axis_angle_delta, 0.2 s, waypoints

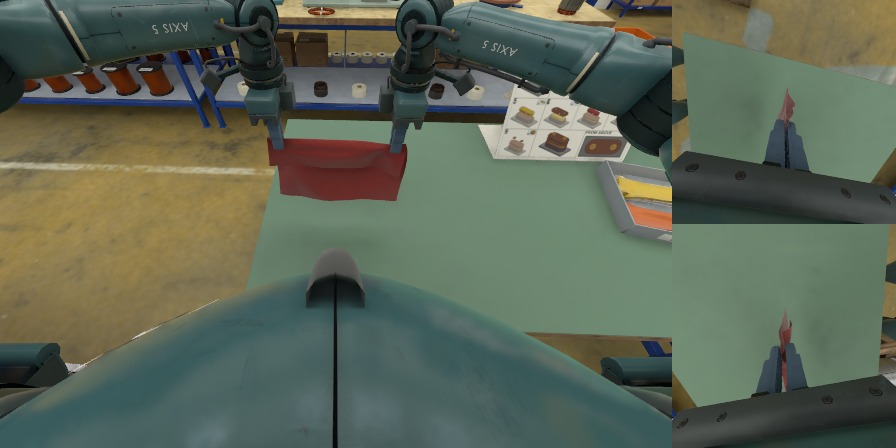R 531 -122 1087, 0 0 -100, -100 4 0, 7. L 539 117 1088, 0 0 -100, 100 -4 0, 2. Base. Head 0 55. Camera 101 0 1421, 57 0 -82, 0 -100 0

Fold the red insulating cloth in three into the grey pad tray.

right position: 0.0 0.0 0.0; gripper: 0.6
left position: 0.0 0.0 0.0; gripper: 0.3
head: 0.1 0.0
